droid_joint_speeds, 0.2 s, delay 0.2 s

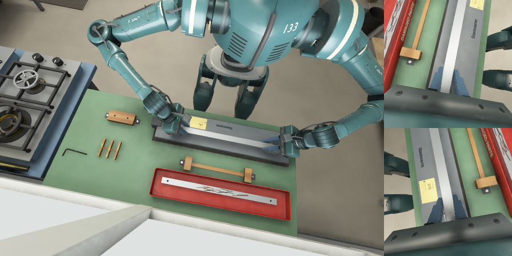R joints 45 69 -63 124 -91 63 -43, 348 -184 86, 1 50 -87, 100 -1 0, 24. L joints 44 63 -60 123 -95 66 -40, 353 155 87, 0 -51 -86, -100 1 -1, 24. Torso joints 426. Base. Camera 599 -155 770, -36 -1 -93, -17 98 6

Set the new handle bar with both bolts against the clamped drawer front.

[-0.01, 0.03, 0.01, 0.00, 0.03, -0.01, -0.04, 0.84, 0.01, -0.02, 0.00, 0.01, -0.02, 0.01, 0.03, 0.84, 0.000, 0.000, 0.000, 0.00]
